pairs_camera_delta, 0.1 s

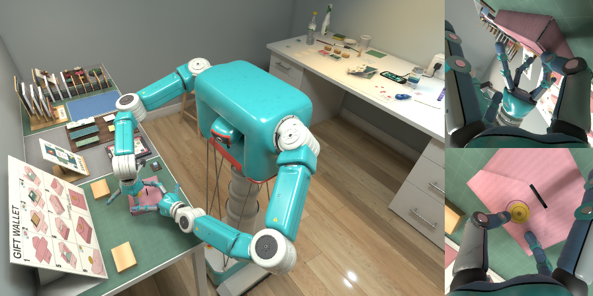R -333 181 1061, -11 58 80, 42 76 -49, 31, tips 0 -24 123, 96 0 108, 0 21 123, -96 0 109. L -243 172 1021, -70 -26 66, 6 91 42, 81, tips 0 47 123, 94 0 111, 0 -47 123, -96 0 109. Base. Camera 881, 0 -75 -66

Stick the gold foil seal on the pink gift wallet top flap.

R: position x=+0 y=+2 z=+2 rotation rx=-0.3 ry=+0.5 rz=+0.2 grip=+17 thumb thumb_x=+0 thumb_y=-1 thumb_z=+0 index index_x=+0 index_y=+0 index_z=+0 middle middle_x=+0 middle_y=+16 middle_z=+4 ring ring_x=+0 ring_y=+0 ring_z=+0 | L: position x=+0 y=+2 z=-1 rotation rx=-0.7 ry=+0.7 rz=+0.0 grip=+6 thumb thumb_x=+0 thumb_y=+6 thumb_z=+0 index index_x=+3 index_y=+0 index_z=-3 middle middle_x=+0 middle_y=+0 middle_z=+0 ring ring_x=+0 ring_y=+0 ring_z=+0 | base forward=+0 left=+0 turn_left=+0.0
